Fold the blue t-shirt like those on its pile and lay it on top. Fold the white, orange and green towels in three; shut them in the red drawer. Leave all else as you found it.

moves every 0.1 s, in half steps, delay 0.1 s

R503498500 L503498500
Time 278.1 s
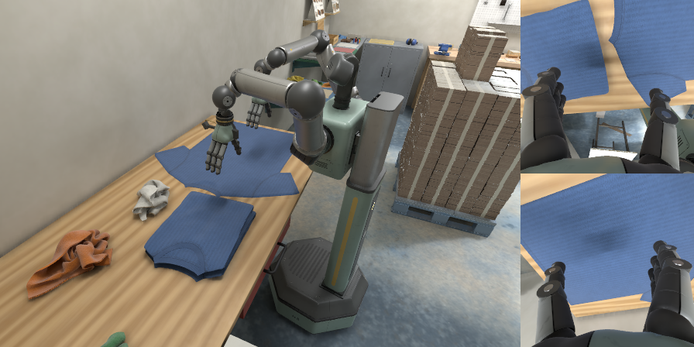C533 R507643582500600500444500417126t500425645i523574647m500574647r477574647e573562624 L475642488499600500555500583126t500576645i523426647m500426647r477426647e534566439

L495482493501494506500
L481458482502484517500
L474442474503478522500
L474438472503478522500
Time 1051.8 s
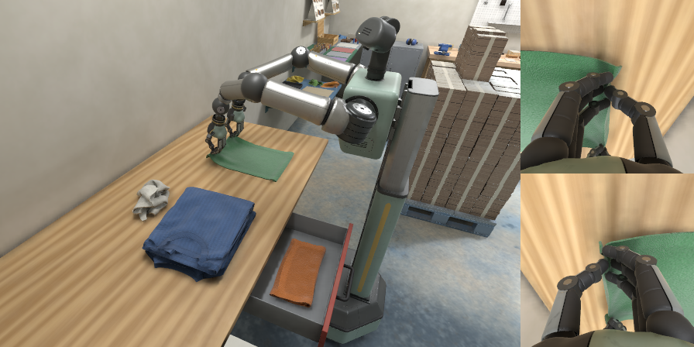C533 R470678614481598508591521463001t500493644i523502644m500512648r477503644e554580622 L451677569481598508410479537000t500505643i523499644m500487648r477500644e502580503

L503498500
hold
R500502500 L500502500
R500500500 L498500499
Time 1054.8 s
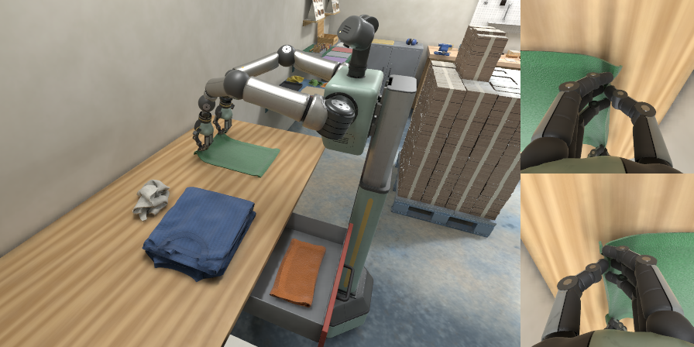C533 R454677621481598508590521463001t500493644i523502644m500512648r477503644e538580629 L435678576481598508409479537000t500505643i523499644m500487648r477500644e486580510

R522470492500500503500 L520468491500500503500
R538442484502500504500 L537440483502500504500
R545428482503500505500 L543430481503500505500
R546432481503500505500 L545434479502500507500
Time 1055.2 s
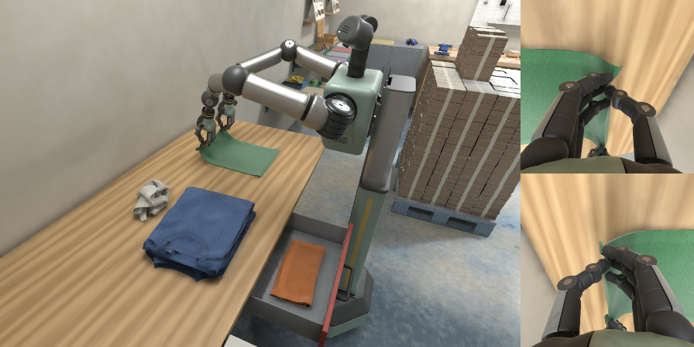C533 R459670619479597509590523463001t500493644i523502644m500512648r477503644e542575632 L440670574479597509410477537000t500505643i523499644m500487648r477500644e486575505

R543436481501500506500 L542436480501500506500
R544438484502500504500 L542436482502500504500
R545440482502500504500 L545438482502500504500
R547438479 L547438479
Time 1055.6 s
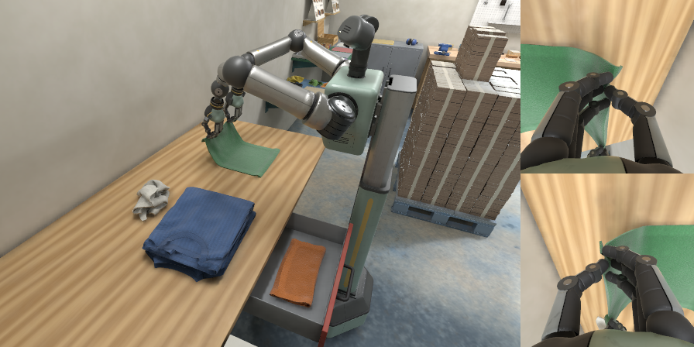C533 R468656615475596511589528464001t500493644i523502644m500512648r477503644e550565639 L449656570475596511411472536000t500505643i523499644m500487648r477500644e487565495

R550438479502500501500e532460508 L549438477e517460473
R550440479e532460505 L549440477500500500500e518460474
R550440479e532464505 L550440479500500503500
R550442479500500500500e532466505 L550442479
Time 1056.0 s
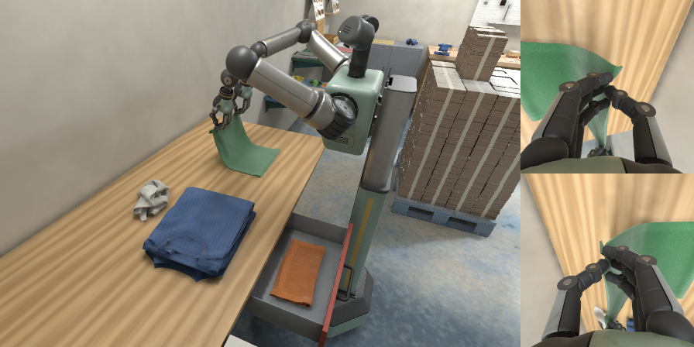C533 R479642611473596512588529464001t500493644i523502644m500512648r477503644e558556641 L459642565473596512412471536000t500505643i523499644m500487648r477500644e491556487

R550444479500500503500e534462502 L552444477e522464476
R550444479e539452493 L552444477500500500500e532452477
R553442478e542454490 L552442477e534452476
R553440478500500500500e539462493 L552442477e539454477
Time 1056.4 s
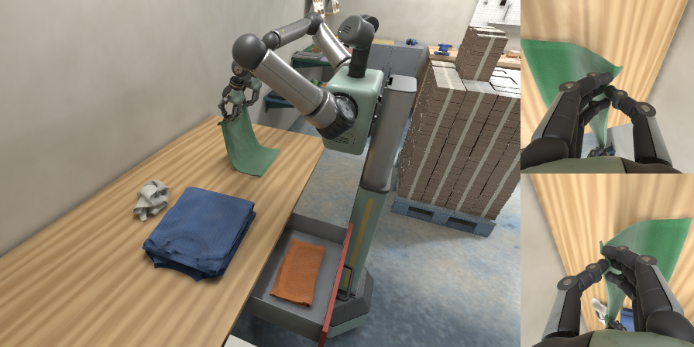C533 R490630606472595512588531464001t500493644i523502644m500512648r477503644e567546642 L470630560472595512412469536000t500505643i523499644m500487648r477500644e497547481

R550442479e544456487 L549442477500500500500e543452478
R547440479e545454482 L547440479e540460476
R547440479e541464487 L547440479500500500500e533470478
R547442479500500500500 L547442479e540466478
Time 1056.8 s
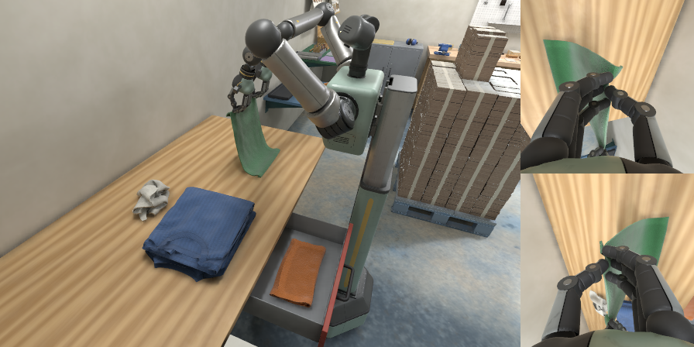C533 R501617601471595512588531464001t500493644i523502644m500512648r477503644e577536639 L481617556472595513412469536000t500505643i523499644m500487648r477500644e506537474

R550440479e543472488 L550442479e552460477
R552440480e553464478 L550440479e549466477
R553442478e553466478 L552442477
R553444476 L552444477
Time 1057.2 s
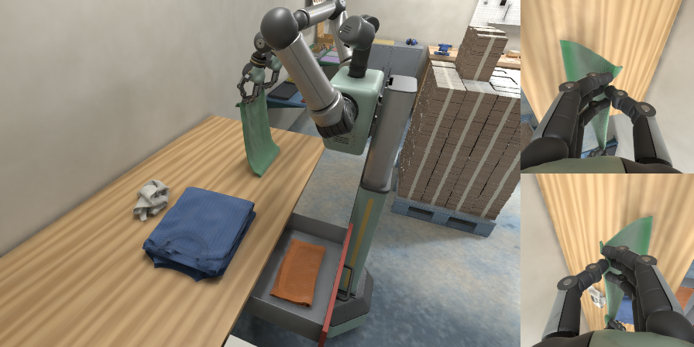C533 R511604597471595512588531464001t500493644i523502644m500512648r477503644e588529637 L492604551472595513412469536000t500505643i523499644m500487648r477500644e516529468

R552448477 L552448477
R553450478500500497500 L554450477498498499500
R557454477498500496500 L557452477497498495500
R561456475498502493500 L561454475496500492500
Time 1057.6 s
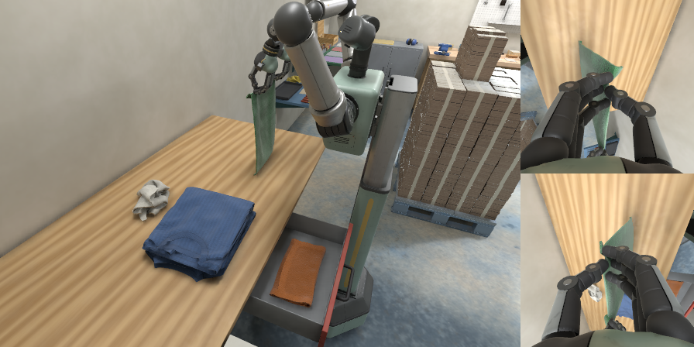C533 R523593592472595512588530464001t500493644i523502644m500512648r477503644e598525635 L503593546472595512412470536000t500505643i523499644m500487648r477500644e524526463

R562458473496502492500e537486483 L562456473496500492500e537486483
R562460470496500492500 L562460473496500492500e538486484
R565462473497500490500 L562464473496500492500
R561466475496500492500 L558468475495500493500
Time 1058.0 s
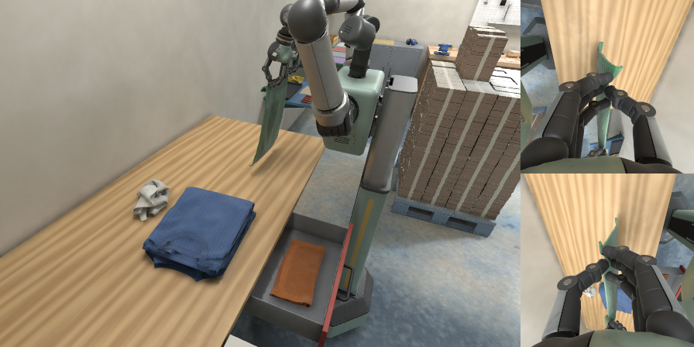C533 R537584586477597510590525463001t500493644i523502644m500512648r477503644e607522632 L517584540478597510410476537000t500505643i523499644m500487648r477500644e532523458

R537480483497500495500 L538480484497500495500
hold
hold
hold
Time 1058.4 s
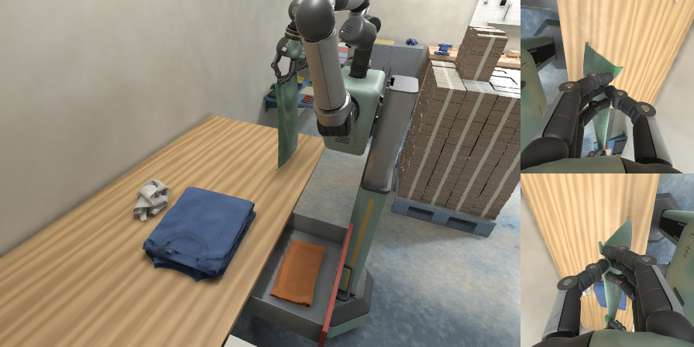C533 R544580583480598508590521463001t500493644i523502644m500512648r477503644e611521631 L524580537481598508410479537000t500505643i523499644m500487648r477500644e536521457

hold
hold
R507496498 L507496498
R508496496 L507496498
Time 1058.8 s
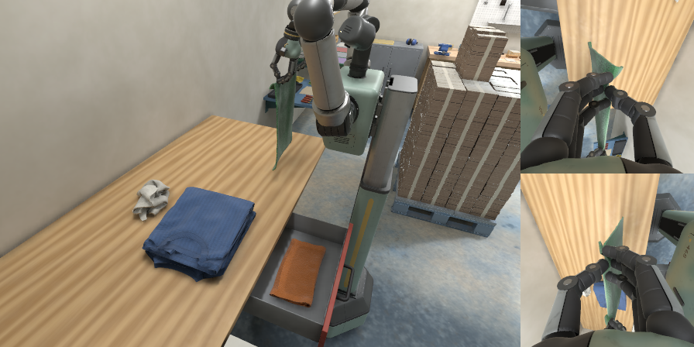C533 R543581583481598508590521463001t500493644i523502644m500512648r477503644e611521631 L524580537481598508409479537000t500505643i523499644m500487648r477500644e536521457

L507496498
L504498498
hold
hold
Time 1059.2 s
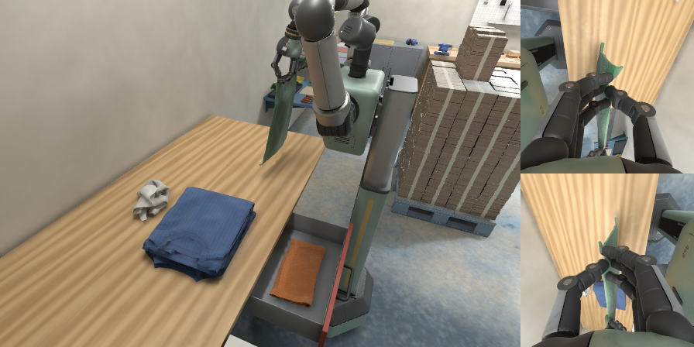C533 R544580583481598508590521463001t500493644i523502644m500512648r477503644e612521630 L524580537481598508409479537000t500505643i523499644m500487648r477500644e536521457

hold
hold
hold
hold
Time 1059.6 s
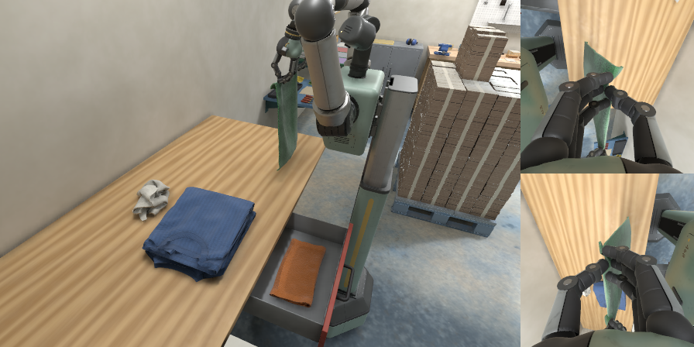C533 R544580583481598508590521463001t500493644i523502644m500512648r477503644e612521630 L524580537481598508409479537000t500505643i523499644m500487648r477500644e536521457

hold
hold
hold
hold
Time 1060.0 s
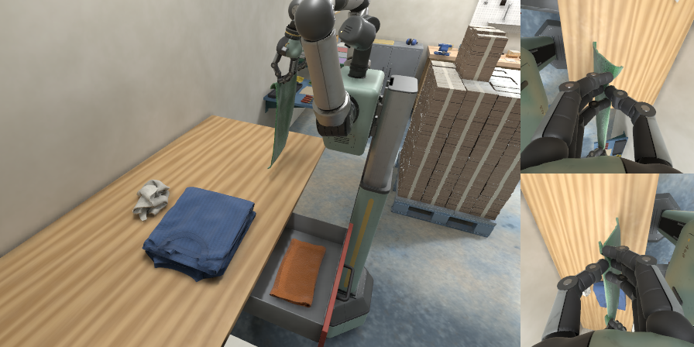C533 R544580583481598508590521463001t500493644i523502644m500512648r477503644e612521630 L524580537481598508409479537000t500505643i523499644m500487648r477500644e536521457

hold
hold
hold
hold
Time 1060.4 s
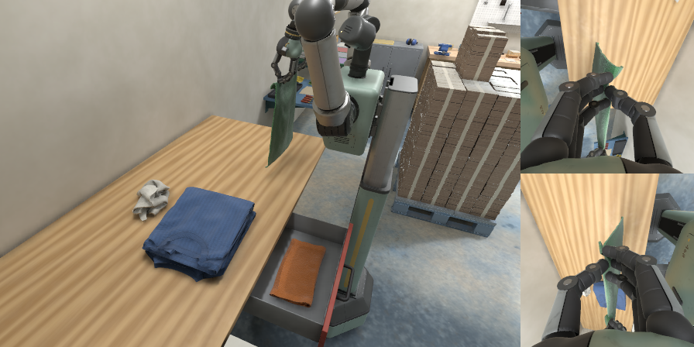C533 R544580583481598508590521463001t500493644i523502644m500512648r477503644e612521630 L524580537481598508409479537000t500505643i523499644m500487648r477500644e536521457

hold
hold
hold
hold
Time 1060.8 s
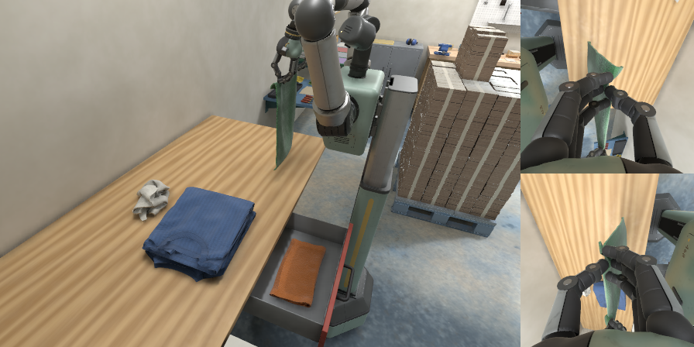C533 R544580583481598508590521463001t500493644i523502644m500512648r477503644e612521630 L524580537481598508409479537000t500505643i523499644m500487648r477500644e536521457

hold
hold
hold
hold
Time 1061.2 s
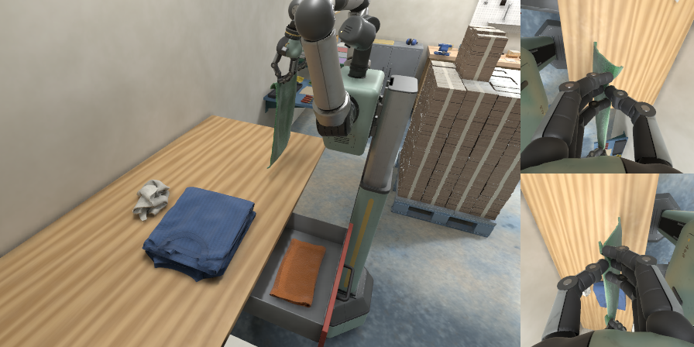C533 R544580583481598508590521463001t500493644i523502644m500512648r477503644e612521630 L524580537481598508409479537000t500505643i523499644m500487648r477500644e536521457

hold
hold
hold
hold
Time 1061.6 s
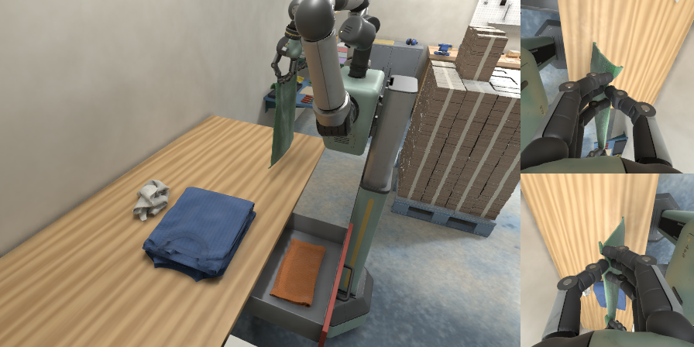C533 R544580583481598508590521463001t500493644i523502644m500512648r477503644e612521630 L524580537481598508409479537000t500505643i523499644m500487648r477500644e536521457

hold
hold
hold
hold
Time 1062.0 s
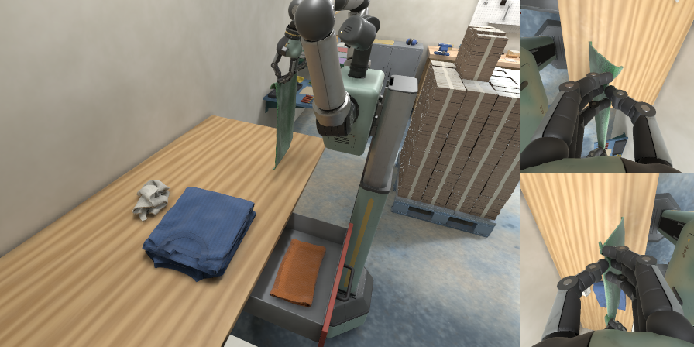C533 R544580583481598508590521463001t500493644i523502644m500512648r477503644e612521630 L524580537481598508409479537000t500505643i523499644m500487648r477500644e536521457

hold
hold
hold
hold
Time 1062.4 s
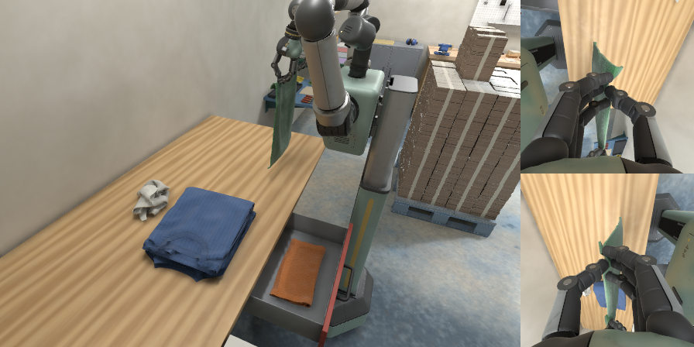C533 R544580583481598508590521463001t500493644i523502644m500512648r477503644e612521630 L524580537481598508409479537000t500505643i523499644m500487648r477500644e536521457

hold
hold
hold
hold
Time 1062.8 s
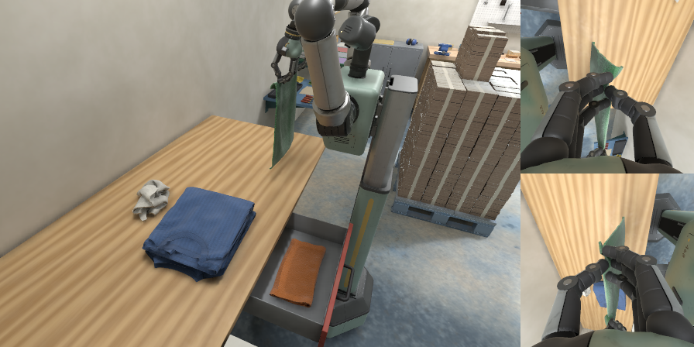C533 R544580583481598508590521463001t500493644i523502644m500512648r477503644e612521630 L524580537481598508409479537000t500505643i523499644m500487648r477500644e536521457

hold
hold
hold
hold
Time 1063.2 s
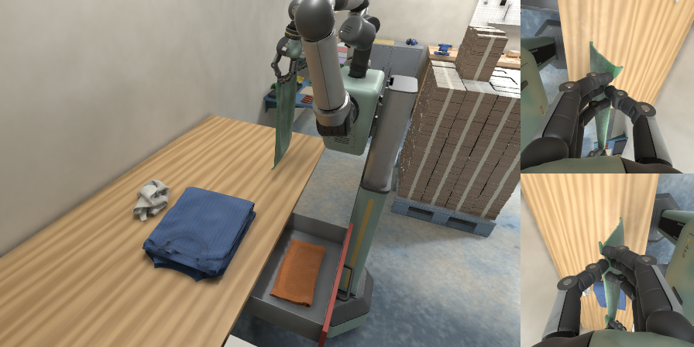C533 R544580583481598508590521463001t500493644i523502644m500512648r477503644e612521630 L524580537481598508409479537000t500505643i523499644m500487648r477500644e536521457

hold
hold
hold
hold
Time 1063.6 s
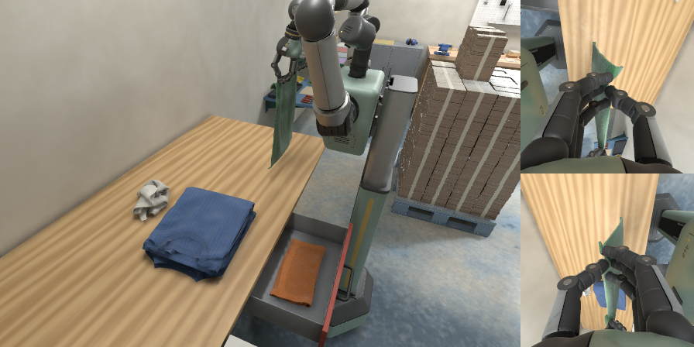C533 R544580583481598508590521463001t500493644i523502644m500512648r477503644e612521630 L524580537481598508409479537000t500505643i523499644m500487648r477500644e536521457

hold
hold
hold
hold
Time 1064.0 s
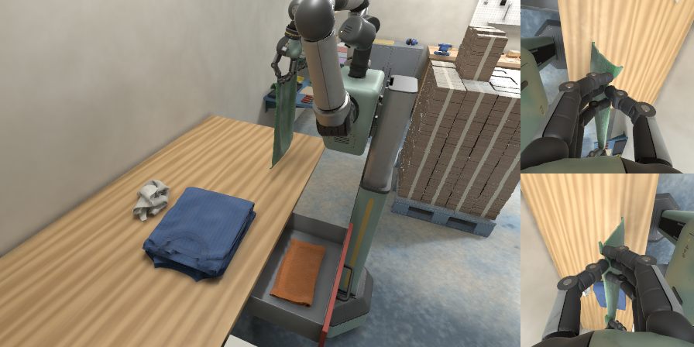C533 R544580583481598508590521463001t500493644i523502644m500512648r477503644e612521630 L524580537481598508409479537000t500505643i523499644m500487648r477500644e536521457

hold
hold
hold
hold
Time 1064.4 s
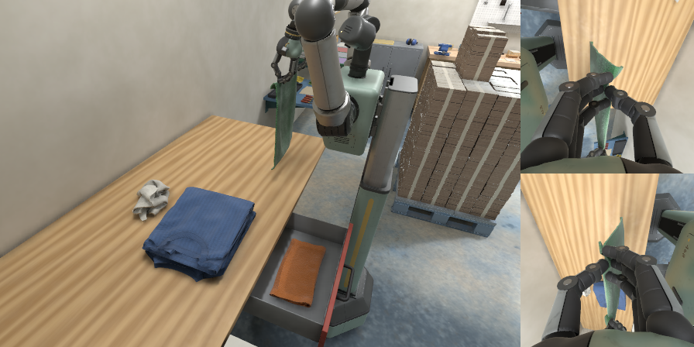C533 R544580583481598508590521463001t500493644i523502644m500512648r477503644e612521630 L524580537481598508409479537000t500505643i523499644m500487648r477500644e536521457

hold
hold
hold
hold
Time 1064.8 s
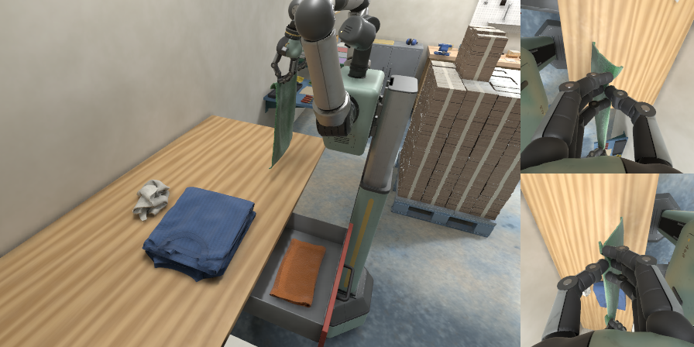C533 R544580583481598508590521463001t500493644i523502644m500512648r477503644e612521630 L524580537481598508409479537000t500505643i523499644m500487648r477500644e536521457

hold
R472498513502500504500 L470498512502500504500e503496510
R438500527504500508500 L438500527504500508500e508492516
R423500533504500508500 L424500534504500508500e501492524
R423500533504500508500 L423500533504500508500e490496528
